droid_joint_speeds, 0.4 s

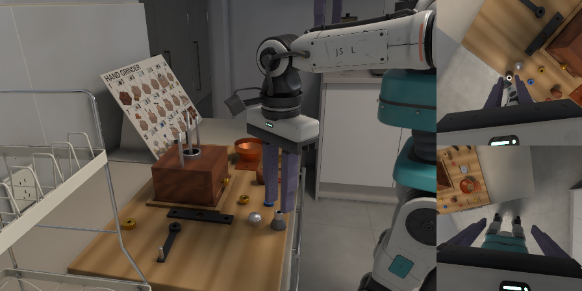R joints 128 13 -85 99 -51 96 -89, 305 7 347, 0 0 -100, 0 -100 0, 128. L joints 85 122 -94 127 87 -82 -106, 202 505 80, 0 0 -100, 93 -37 0, 31. Torso joints 397. Base. Camera -36 998 415, 56 -74 -38, -81 -58 -5

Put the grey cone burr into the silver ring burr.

[0.00, 0.00, 0.00, 0.00, 0.00, 0.00, 0.00, 0.00, -0.06, -0.03, -0.15, -0.03, -0.10, 0.18, 0.02, 0.76, 0.000, 0.000, 0.000, 0.000]
